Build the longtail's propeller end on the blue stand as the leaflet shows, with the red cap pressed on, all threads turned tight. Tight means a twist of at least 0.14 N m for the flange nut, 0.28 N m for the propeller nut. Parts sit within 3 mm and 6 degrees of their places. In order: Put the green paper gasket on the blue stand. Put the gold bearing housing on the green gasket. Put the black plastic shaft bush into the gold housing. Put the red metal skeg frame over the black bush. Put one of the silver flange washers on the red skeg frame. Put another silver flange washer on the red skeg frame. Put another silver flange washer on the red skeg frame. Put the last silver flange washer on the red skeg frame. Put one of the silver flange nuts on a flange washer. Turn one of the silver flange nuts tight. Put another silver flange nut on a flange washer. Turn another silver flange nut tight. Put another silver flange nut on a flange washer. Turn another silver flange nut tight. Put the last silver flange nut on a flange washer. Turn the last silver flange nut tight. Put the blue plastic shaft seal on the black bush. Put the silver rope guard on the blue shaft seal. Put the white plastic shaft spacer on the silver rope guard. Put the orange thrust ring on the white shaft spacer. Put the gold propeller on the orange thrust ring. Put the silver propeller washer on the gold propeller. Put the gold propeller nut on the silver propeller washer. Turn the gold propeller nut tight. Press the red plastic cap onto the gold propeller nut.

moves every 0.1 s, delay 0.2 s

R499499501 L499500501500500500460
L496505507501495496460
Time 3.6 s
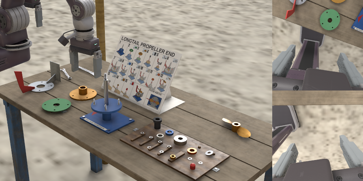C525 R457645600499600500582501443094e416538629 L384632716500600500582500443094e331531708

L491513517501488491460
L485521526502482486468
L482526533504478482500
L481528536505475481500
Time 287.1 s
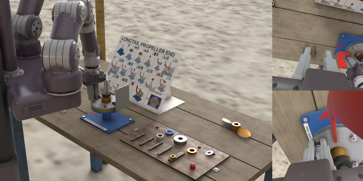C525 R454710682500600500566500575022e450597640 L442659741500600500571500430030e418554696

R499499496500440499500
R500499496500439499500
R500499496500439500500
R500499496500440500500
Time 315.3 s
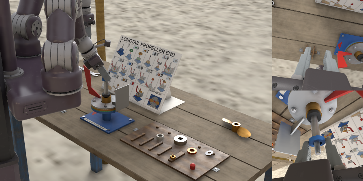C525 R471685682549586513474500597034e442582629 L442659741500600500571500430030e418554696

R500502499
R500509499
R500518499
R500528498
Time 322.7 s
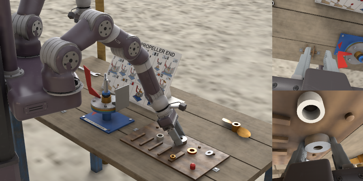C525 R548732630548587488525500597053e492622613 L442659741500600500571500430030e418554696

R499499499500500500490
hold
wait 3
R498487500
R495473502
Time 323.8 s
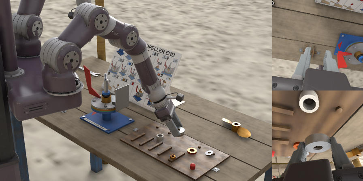C525 R542718634549586490521499598053e487608615 L442659741500600500571500430030e418554696

R463456523500492501500
R463457523499492501500
R463457523499492501500
R461457523500492501500
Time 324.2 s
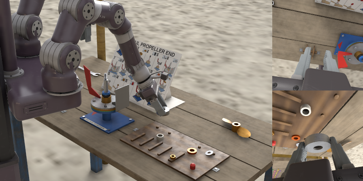C525 R526700644550586496509499600053e475590617 L442659741500600500571500430030e418554696

R460459524500492501500
R459462525500492500500
R457465527500492500500
R455469528500492501500
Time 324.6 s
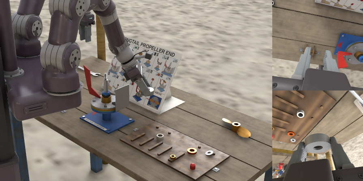C525 R508681656551586503496499600053e463576617 L442659741500600500571500430030e418554696

R452474529500492501500
R450480530500491501500
R448489531500491501500
R449497532500492501500
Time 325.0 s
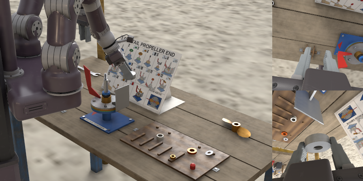C525 R488671669550586509484500599053e452569618 L442659741500600500571500430030e418554696

R454503529500493501500
R462506523501494501500
R477504513501496500500
hold
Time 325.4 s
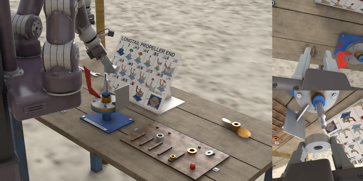C525 R471672681549586513475500597053e443572624 L442659741500600500571500430030e418554696

hold
hold
R499511499
R499524499499500500500e500520507 Le500501502
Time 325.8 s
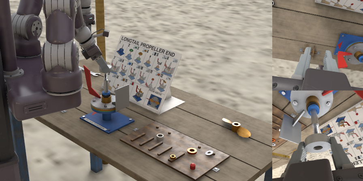C525 R470673681549586514474499597053e441573625 L442659741500600500571500430030e418554696

R500529499
R500527499
R500522498
R499515498
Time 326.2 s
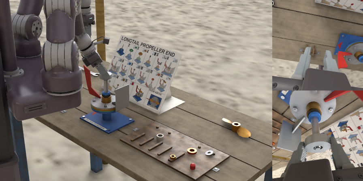C525 R470684682549587512474501597053e441581628 L442659741500600500571500430030e418554696

R499507498
hold
R500501499
hold
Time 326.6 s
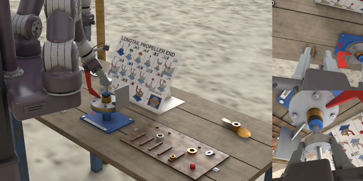C525 R470688681548587513474500597053e441584629 L442659741500600500571500430030e418554696

R500501498
R500510498
R500521499
R500527499
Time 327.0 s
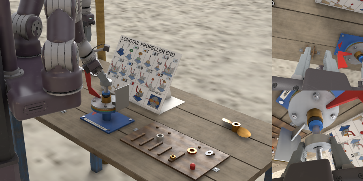C525 R470692681548587513474500597053e441586630 L442659741500600500571500430030e418554696

R500525499
R500518499
R501511498
R501505498
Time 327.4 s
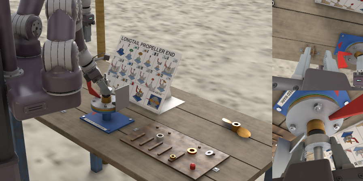C525 R470701681548587513474500597053e441594633 L442659741500600500571500430030e418554696

hold
hold
R500500498500500500513
R500499498
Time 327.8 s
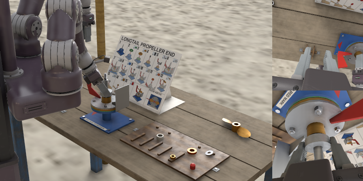C525 R470701681549586513474500597053e441595633 L442659741500600500571500430030e418554696

hold
hold
hold
hold
hold
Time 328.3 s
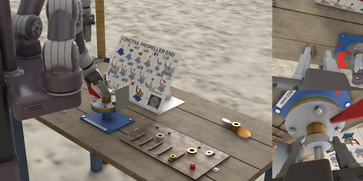C525 R470701681549586513474500597066e441595633 L442659741500600500571500430030e418554696

R493487497
R487475494
R484467486499500501500
R486464475497500502478
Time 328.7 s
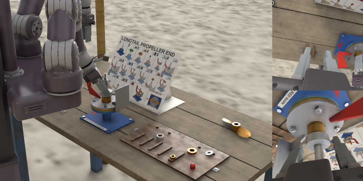C525 R467695680548587513474500597066e440590631 L442659741500600500571500430030e418554696

R493467458494500505500
R502474442490500509500
R509479434488501511500
R514484435489502512500
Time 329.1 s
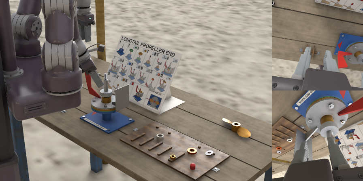C525 R465682661540591505473507596044e441574621 L442659741500600500571500430030e418554696

R526497443491502513500
R537510452492501513500
R546523465494501513500
R550532477497502512500
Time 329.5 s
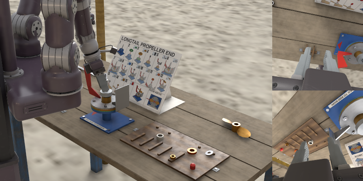C525 R474682641524597494473513595044e453564613 L442659741500600500571500430030e418554696

R552537486499502510500
R552538492501501509500
R552539496503501507500
R551541499504501505500
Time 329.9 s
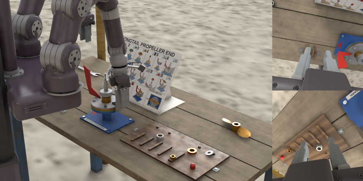C525 R498699635505600492473510596044e476575618 L442659741500600500571500430030e418554696

R551542501505501503500
R550541503505500502500
R545536504505500500500
R537530503504500499500
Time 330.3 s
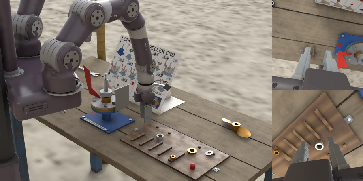C525 R517715636500600497474503596044e495594617 L442659741500600500571500430030e418554696

R522517501
hold
R501499499501500499500
hold
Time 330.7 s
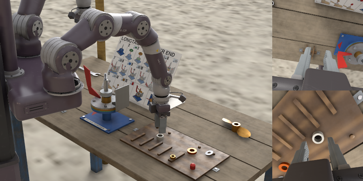C525 R527723637500600500474500597044e500604616 L442659741500600500571500430030e418554696

R500500499
R500502499
R500510499
R499518500
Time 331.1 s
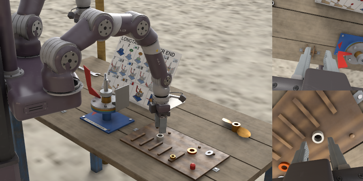C525 R527723637500600500474500597044e500604615 L442659741500600500571500430030e418554696

R499520499
R499517499
R500509499
hold
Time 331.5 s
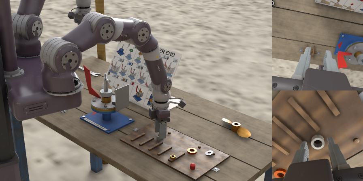C525 R527731637500600500474500597044e501612616 L442659741500600500571500430030e418554696

R500499499
hold
R500500499500500500460
R500499499500500500460
R499499499500500500468
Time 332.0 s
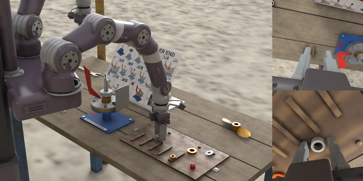C525 R527732637500600500474500597032e501612616 L442659741500600500571500430030e418554696

hold
hold
R500499499
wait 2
R499488499
R496474501500499500500
